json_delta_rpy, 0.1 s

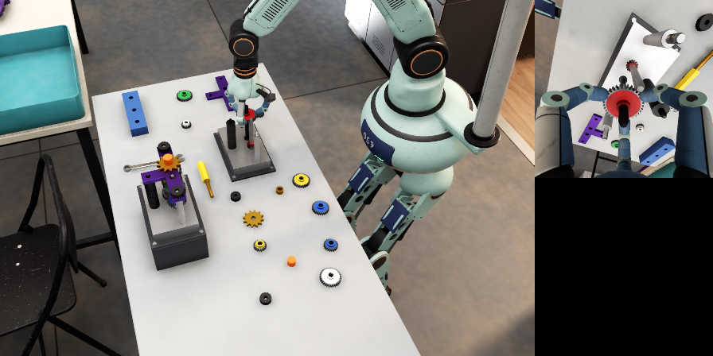R 385 -181 122, 0 0 -100, 98 -20 0, 48, tips 0 -32 136, 27 16 136, -27 17 135. Base. Camera 899 843 1147, -33 -58 -75, -87 49 1

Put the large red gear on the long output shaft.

{"arm": {"position": {"x": 0.1, "y": 0.0, "z": -11.3}, "grip": 0.23}}
